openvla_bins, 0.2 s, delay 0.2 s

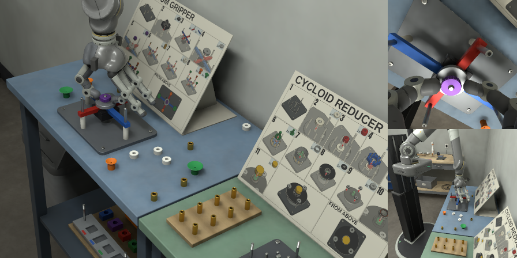R -238 -79 1709, -5 83 55, 94 23 -26, 33, tips 0 -29 158, 30 124 157, 0 27 160, -30 120 162. Camera 962, 5 -83 -55

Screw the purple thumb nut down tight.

128 128 128 130 97 107 55 128 128 128 128 128 128 128 128 128 128 128 128
